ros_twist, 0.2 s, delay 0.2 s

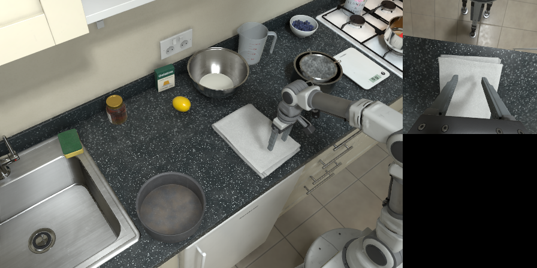R 463 -6 81, 0 0 -100, -4 100 0, 56. Camera 76 655 1059, 46 -38 -80, -59 -81 5

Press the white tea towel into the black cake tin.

twist: {linear: {x: 0.001, y: 0.002, z: -0.094}, angular: {x: 0.00, y: 0.00, z: 0.00}}
gripper: {position: 0.056}
